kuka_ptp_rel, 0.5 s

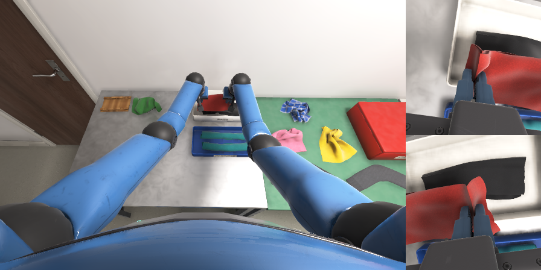R joints -6 39 53 2 -69 7, 733 -139 155, 37 8 -92, -1 -100 -9, 8. L joints -18 47 38 -3 -62 18, 737 15 156, 38 -6 -92, -3 -100 6, 7. Torso joints 837. Base. Head 0 60. Camera 96 -3 896, 50 0 -87, 0 -100 0

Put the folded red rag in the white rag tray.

R: PTP_REL {A1 -0.17, A2 0.10, A3 -0.16, A4 -0.15, A5 0.05, A6 0.17}
R: GRIP(7.8)
L: PTP_REL {A1 0.16, A2 -0.09, A3 0.13, A4 0.16, A5 -0.02, A6 -0.19}
L: GRIP(6.3)
SET_base({forward -6.7, left -64.7, turn_left 0.02})
